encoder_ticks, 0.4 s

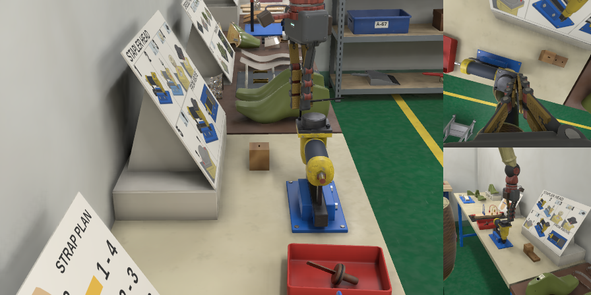R joints -8 16 41 98 0 24 167, 514 65 990, 1 0 -100, 35 -94 0, 3. Torso joints 394. Base. Camera 583 1171 1355, 8 -92 -39, -100 -7 -3
1961,2226,2517,3167,2045,2321,3950,3,394,0,0,2048

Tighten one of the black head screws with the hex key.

1963,2224,2514,3166,2041,2329,3548,0,395,0,0,2048
